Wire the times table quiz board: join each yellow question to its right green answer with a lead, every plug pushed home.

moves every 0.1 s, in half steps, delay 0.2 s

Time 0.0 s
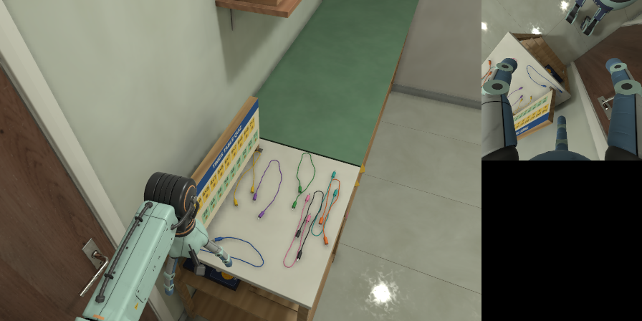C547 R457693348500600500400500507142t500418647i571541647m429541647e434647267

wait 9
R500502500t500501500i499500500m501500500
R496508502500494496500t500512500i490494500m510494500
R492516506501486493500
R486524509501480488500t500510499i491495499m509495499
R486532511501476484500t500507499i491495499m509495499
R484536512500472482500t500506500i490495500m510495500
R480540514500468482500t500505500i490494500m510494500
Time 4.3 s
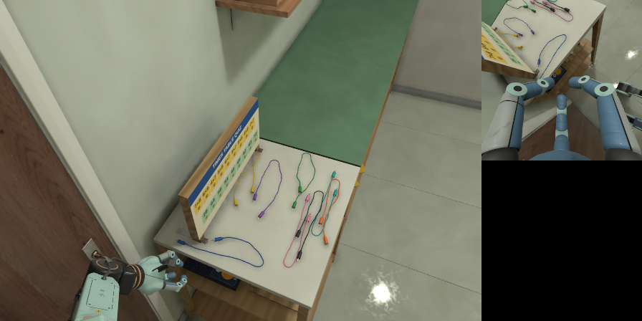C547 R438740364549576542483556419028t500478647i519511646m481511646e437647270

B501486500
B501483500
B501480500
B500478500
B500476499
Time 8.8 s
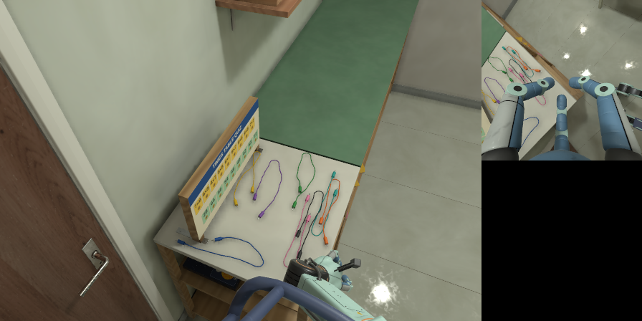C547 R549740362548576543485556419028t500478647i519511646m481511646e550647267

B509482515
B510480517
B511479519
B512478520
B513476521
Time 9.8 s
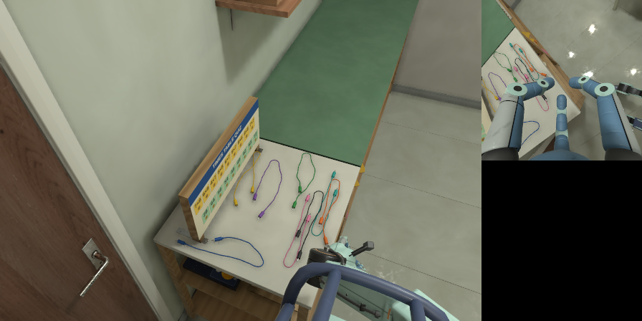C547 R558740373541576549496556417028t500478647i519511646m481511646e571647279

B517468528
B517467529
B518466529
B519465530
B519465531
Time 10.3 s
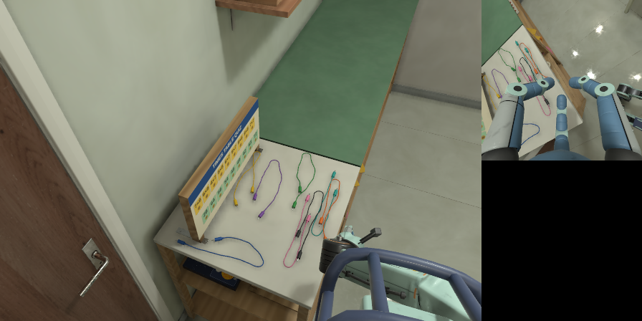C547 R564740382536576553504556417028t500478647i519511646m481511646e587647290

B519464532
B519463532
B520462533
B521461534
B521461534
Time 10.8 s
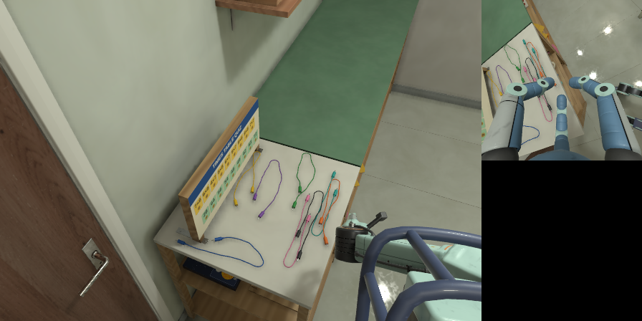C547 R569740393530576557514556418028t500478647i519511646m481511646e603647305

B521461534
B521461534
B522460534
B522460535
B522460536
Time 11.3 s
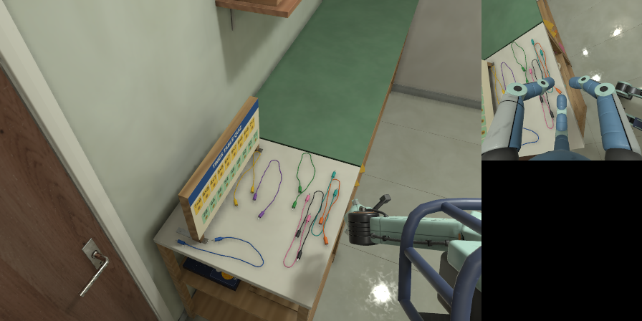C547 R574740406522576561524556421028t500478647i519511646m481511646e618647323

B521460535
B522459535
B522460535
B522460535
B521460535
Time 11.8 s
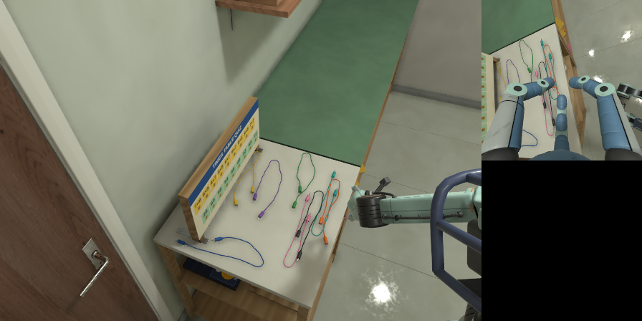C547 R577740419514576563535556425028t500478647i519511646m481511646e632647343

B520461534
B521461534
B521462533
B521462533
B520463532
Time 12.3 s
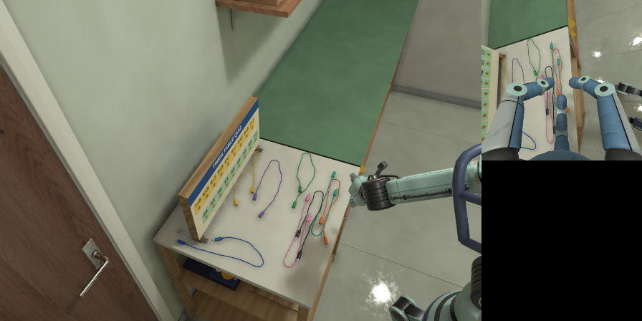C547 R578740433505576564544556430028t500478647i519511646m481511646e643647365

B519463532
B519464531
B518465530
B518466530
B517468529
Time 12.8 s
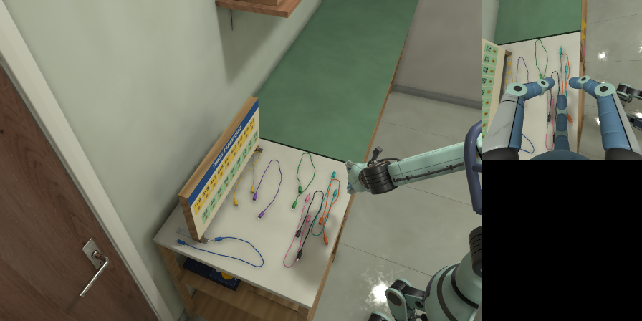C547 R577740446497576564553556436028t500478647i519511646m481511646e650647386

B517469527
B517469526
B516470526
B515471525
B514473523
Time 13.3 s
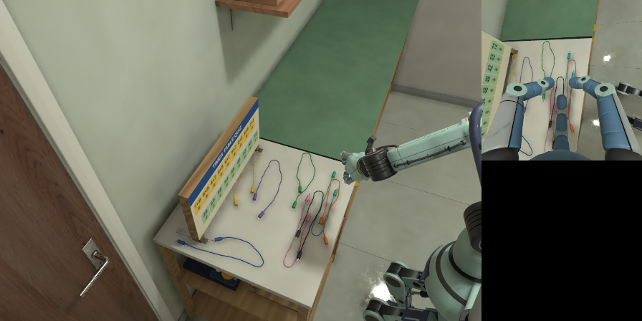C547 R575740457491576564559556442028t500478647i519511646m481511646e654647405

B513475522
B512476521
B512478519
B511479518
B510480517
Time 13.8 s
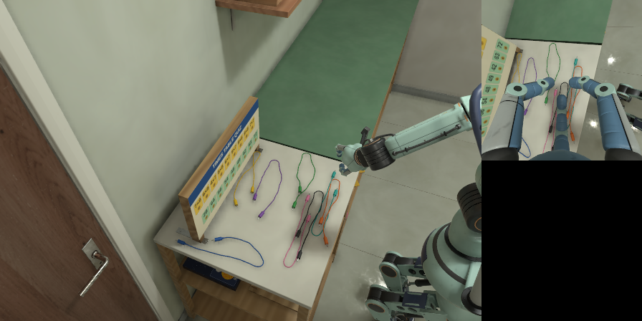C547 R572740466485576563564556447028t500478647i519511646m481511646e656647421

B509482516
B509484515
B508485513
B507487511
B505489509
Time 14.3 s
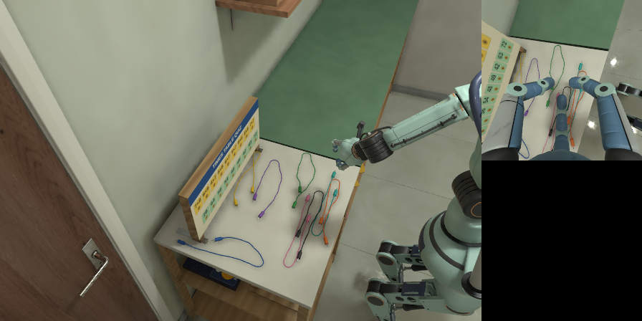C547 R570740472481576562567556451028t500478647i519511646m481511646e656647433

B504491508
B504492507
B503494505
B502495504
hold
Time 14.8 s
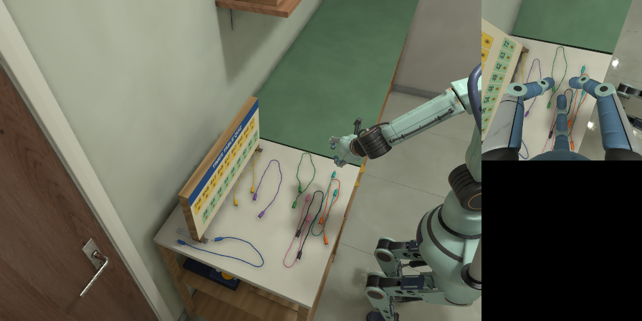C547 R569740475479576561569556454028t500478647i519511646m481511646e656647439

hold
hold
R482506491499494503500
R463514483499486503500
R445522473498480505500
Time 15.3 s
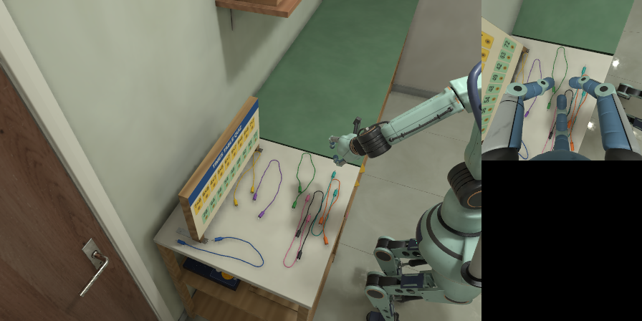C547 R569740476478576561569556454028t500478647i519511646m481511646e656647440

R429528468497474508500
R417532462495470509500
R413536458495470507500
R411536459493470508500
R409536459494470510500
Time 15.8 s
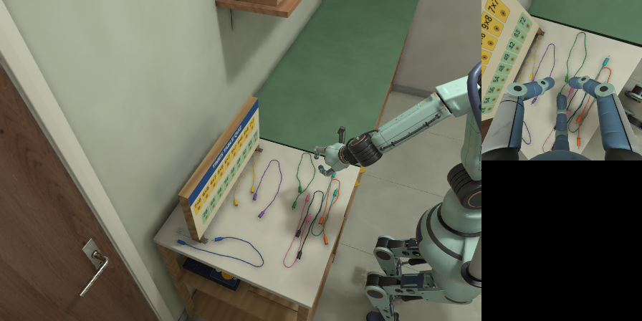C547 R552746468463576553574559467028t500478647i519511646m481511646e646649440

R408536458494470510500
R410536457492470511500
R409534459489472510500
R409534459489472510500
R407536459492472511500
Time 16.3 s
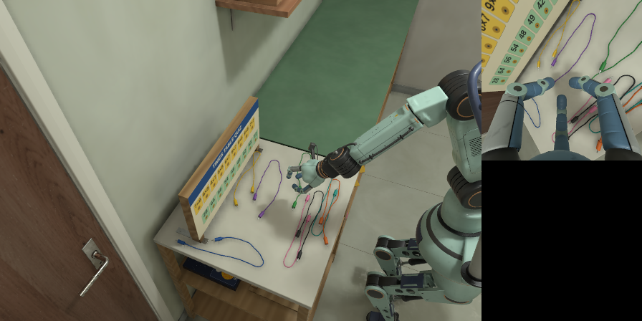C547 R527756456446576537576563484028t500478647i519511646m481511646e629655439

R407534459492472511500
R407534459489472510500
R407534460489472510500
R406534461490472512500
R403534460490472512500
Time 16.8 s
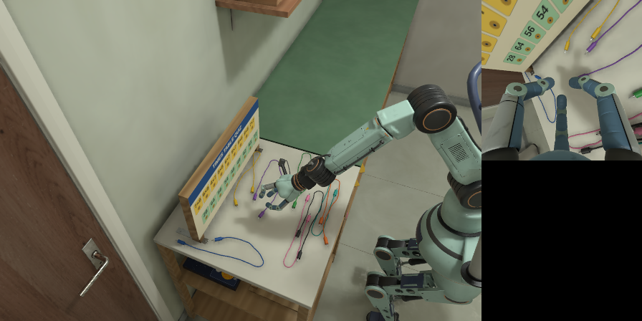C547 R502766444433573515574568498028t500478647i519511646m481511646e611666439

R405534459492472511500
R408532462493472512500
R419536470494478510500
R437540480495484507500
R459538489
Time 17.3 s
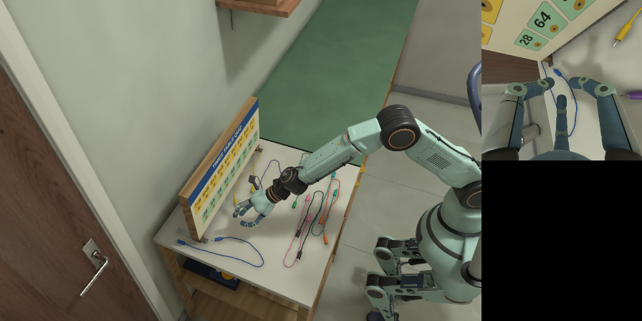C547 R478776432427567491566574510028t500478647i519511646m481511646e594683440

R478528495
R491514500499500503500
R496504502
hold
hold
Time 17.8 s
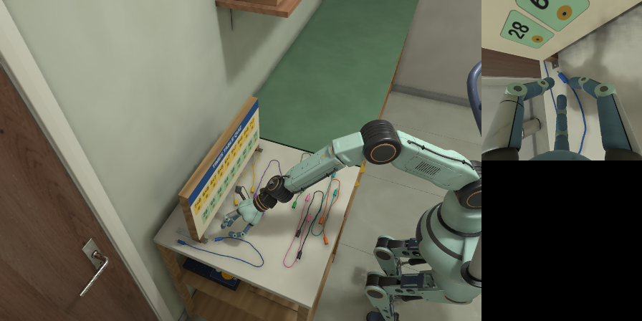C547 R469785429425565484563576513028t500478647i519511646m481511646e586694440

R491504495
R483508493
R474516488
R469518486
R472520487
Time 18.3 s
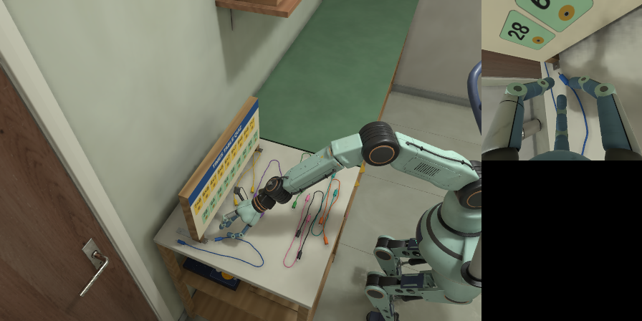C547 R467786428425564484563577513028t500478647i519511646m481511646e585696439

R475518490
R480516492
R488512494
R495506498
hold
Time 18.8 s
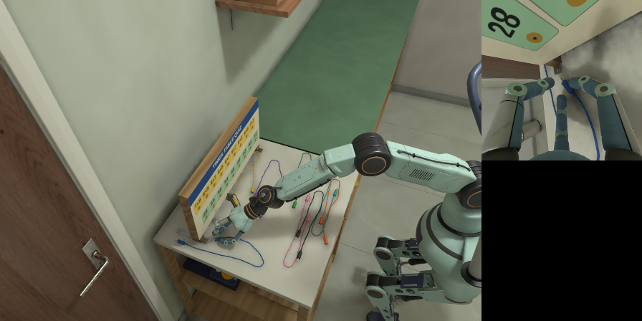C547 R460791425425564484563576513028t500478647i519511646m481511646e581705437

hold
hold
R500502500
R500506500
R500510500
R500512500
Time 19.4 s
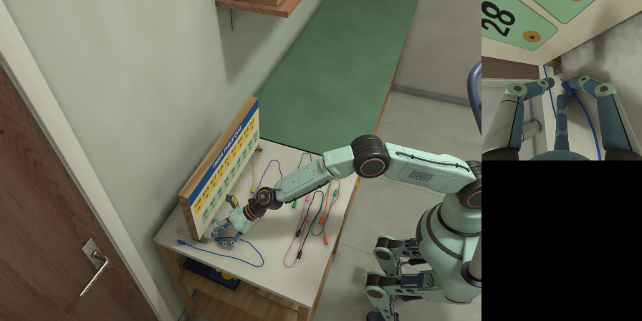C547 R459792425425564484563577513028t500478647i519511646m481511646e580706437

R500512500
R500510500
R500500500
Ri500502501m500502501
hold
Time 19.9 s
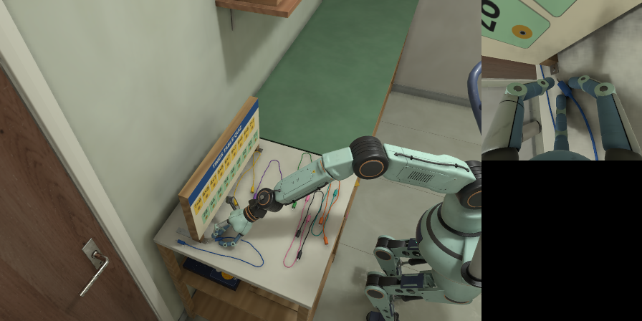C547 R460794425425564484563577513027t500478647i519509646m481509646e580708437

hold
hold
hold
R500506500i500502500
R500510500m500502500
hold
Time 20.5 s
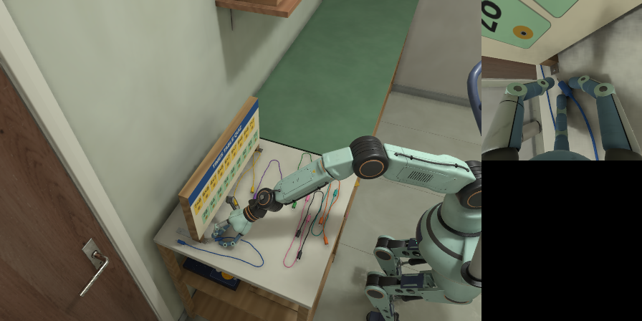C547 R460794425425564484563577513027t500478647i519510647m481510647e580708437

hold
Ri500504501m500504501
hold
Rt500507500i492497501m508497501
Ri487494496m513494496
R497508499i489495496m511495496
Ri495500498m505500498
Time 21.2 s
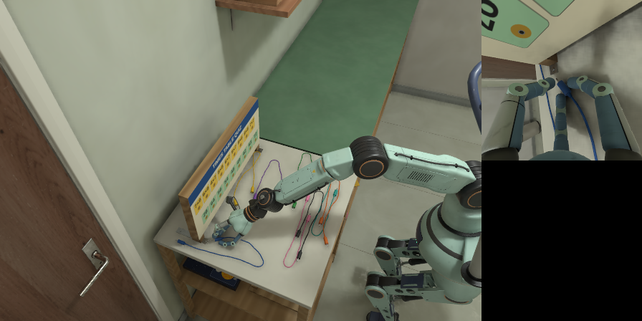C547 R460794425425564484563577513020t500481647i516507647m484507647e580708437

Ri495502500m504503500
hold
Ri496502499m503503500
hold
hold
hold
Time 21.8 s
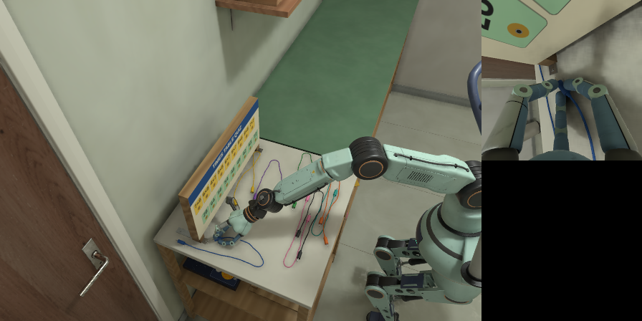C547 R459795425425564484563577513012t500485647i512505646m487505646e580708437

Ri484493490m516493490
hold
Ri485494491m516494491
Ri486498493m515498493
hold
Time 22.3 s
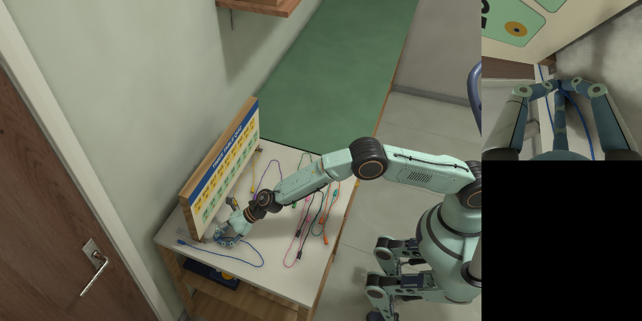C547 R459795425425564484563577513010t500485647i511502644m488502644e580709437

hold
hold
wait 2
R504480498
R512460497500502500500
R526442490501508502500
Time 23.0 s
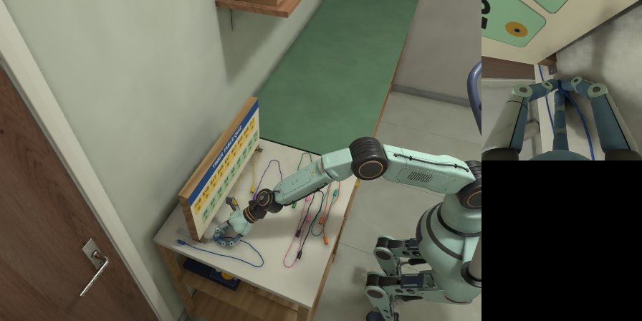C547 R459795425425564484563577513010t500485647i511502644m488502644e580709437

R538432482501514502500
R549424476503518501500
R555422476503520501500
R559420476502520504500
R561422475502520504500
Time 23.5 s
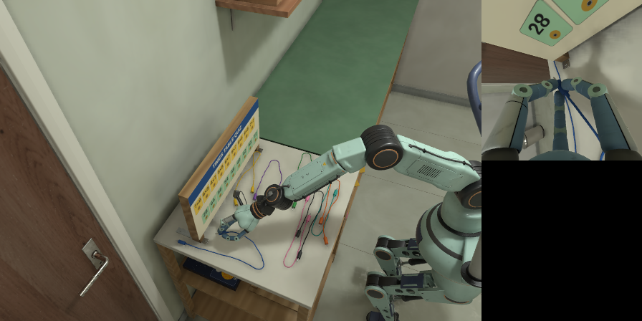C547 R467779421423563492563577508010t500485647i511502644m488502644e587692434

R560422473504522503500
R562422472504522503500
R563428469504520503500
R567430468504518503500
R571436468503518501500
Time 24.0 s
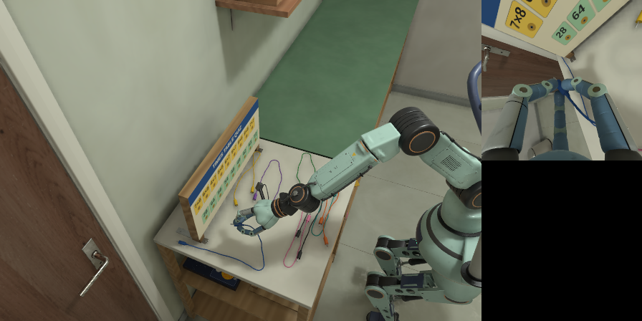C547 R483757415421560508560580498010t500485647i511502644m488502644e603673428

R573438467500518500500
R575438466499518498500
R573440467499516498500
R574436464499516498500
R574436464498516496500
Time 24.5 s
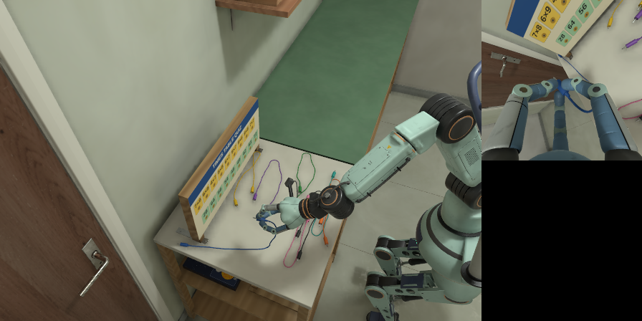C547 R502739407422559522558581489010t500485647i511502644m488502644e619660426

R573438467496516495500
R571440468496514495500
R563444469496512495500
R554452474496510495500
R538466482496508497500
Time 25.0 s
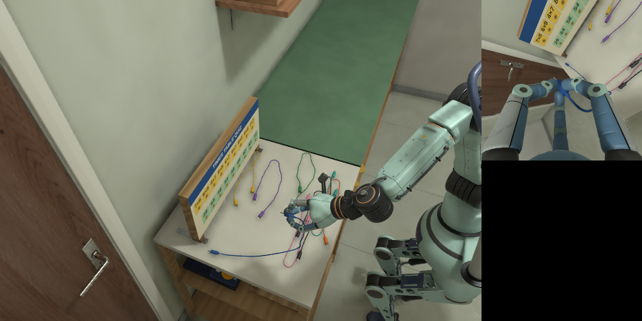C547 R523723398427562531558579478010t500485647i511502644m488502644e633653427

R525478488496506497500
R512490492
hold
hold
R498500501
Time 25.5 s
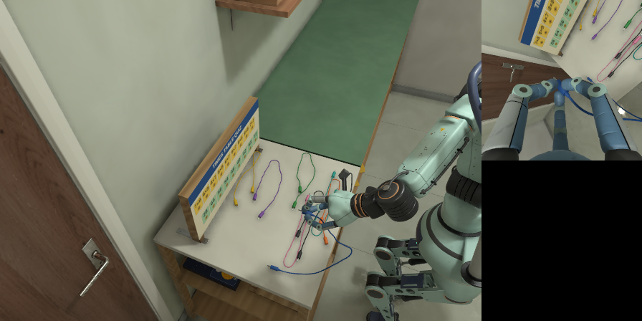C547 R532715394431564533558577472010t500485647i511502644m488502644e638651428

hold
hold
hold
hold
hold
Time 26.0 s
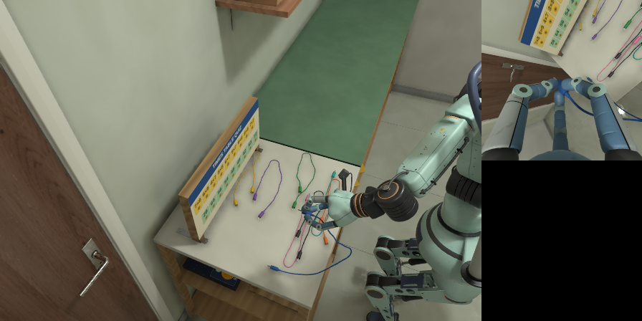C547 R532715394431564533558576472010t500485647i511502644m488502644e638651428

hold
R495514507
R486532513500502500500
R479550521500506500500
R475564526500506500500
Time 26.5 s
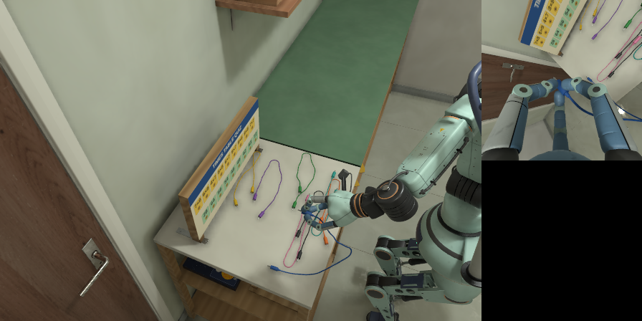C547 R532716394431564533558576472010t500485647i511502644m488502644e638651428

R470574530500506500500
R468580531500506500500
R468580531500506500500
R467580534500508500500
R467580534500508500500
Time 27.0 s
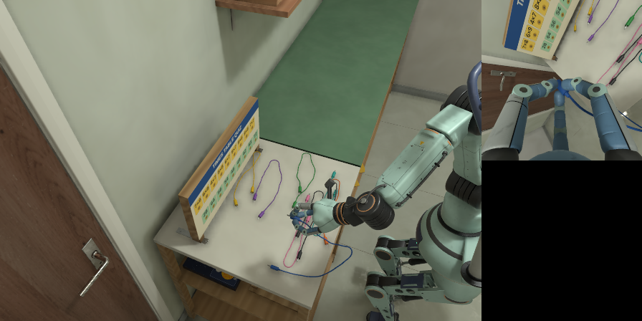C547 R524733402433564537557576469010t500485647i511502644m488502644e629655424

R468580531500506500500
R472572529501506502500
R478558524
R484542517500504500500
R490528512
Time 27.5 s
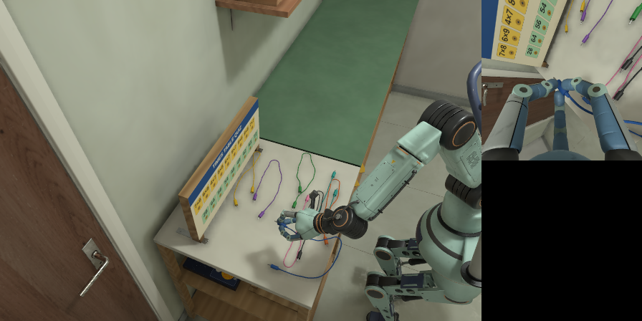C547 R516755410436564542554577466010t500485647i511502644m488502644e616663421

R495514504
R499504503
hold
hold
hold
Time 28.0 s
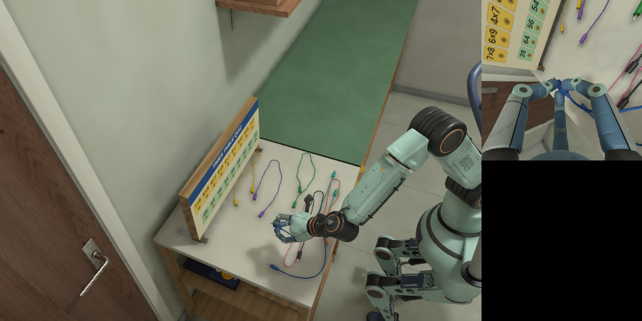C547 R513761413436564543554577465010t500485647i511502644m488502644e611667420

hold
hold
hold
R496500500
R481496502498498501500
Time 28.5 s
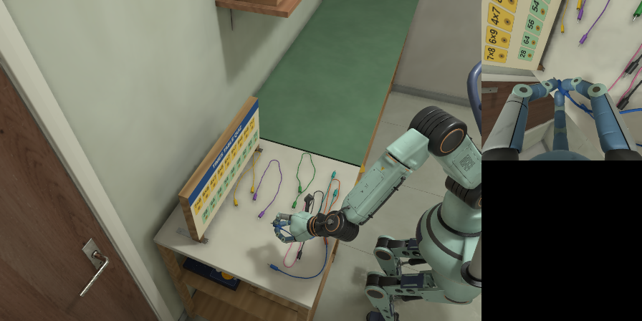C547 R513761413436564543554577465010t500485647i511502644m488502644e611666420

R463490507495496503500
R443482510493496503500
R424478512491494504500
R412476516489492505500
R406474517487490506500
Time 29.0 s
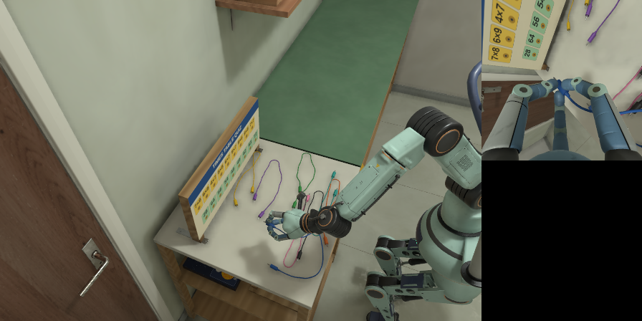C547 R506759414435565539553576463010t500485647i511502644m488502644e609668421

R406472517488490508500
R406472517488492508500
R402476518489492505500
R403480520489492505500
R417494522494494505500
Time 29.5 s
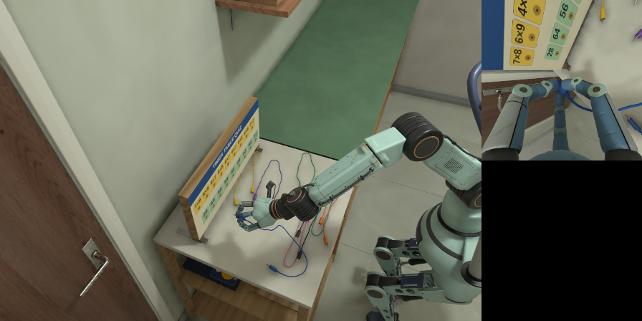C547 R481752418429565527553575459010t500485647i511502644m488502644e600676424

R434506523497496504500
R452514521499498503500
R467512514
R484506508
hold
